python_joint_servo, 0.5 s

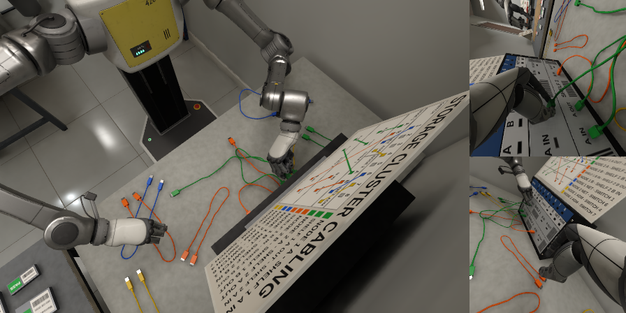R joints 89 87 -123 103 10 20 76, 620 -351 193, 13 22 -97, 66 71 25, 14, tips 15 29 134, 17 72 136, 7 47 80, -11 44 71. L joints 42 32 -35 102 51 -56 -49, 740 76 157, 66 -5 -75, 0 100 -6, 5, tips 16 -36 133, 17 -65 135, 7 -49 67, -12 -47 60. Torso joints 696. Base. Camera 830 -220 941, -29 24 -93, 65 76 -1
right.servo_j([1.558, 1.523, -2.147, 1.797, 0.181, 0.346, 1.333])
right.gripper.move(0.014)
right.move_thumb(0.015, 0.029, 0.134)
right.move_index(0.017, 0.072, 0.136)
right.move_middle(0.007, 0.047, 0.080)
right.move_ring(-0.011, 0.044, 0.071)
left.servo_j([0.736, 0.561, -0.618, 1.788, 0.886, -0.978, -0.859])
left.gripper.move(0.005)
left.move_thumb(0.016, -0.036, 0.133)
left.move_index(0.017, -0.065, 0.135)
left.move_middle(0.007, -0.049, 0.067)
left.move_ring(-0.012, -0.047, 0.060)
torso.move(0.696)
base.move(0.000, 0.000, 0.000)

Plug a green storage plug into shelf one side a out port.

right.servo_j([1.557, 1.520, -2.147, 1.792, 0.183, 0.348, 1.333])
right.move_index(0.017, 0.071, 0.136)
right.move_middle(0.007, 0.046, 0.079)
left.servo_j([0.748, 0.555, -0.619, 1.753, 0.903, -0.960, -0.879])
left.gripper.move(0.000)
left.move_thumb(0.019, -0.058, 0.125)
left.move_index(0.021, -0.044, 0.126)
left.move_ring(-0.012, -0.047, 0.059)
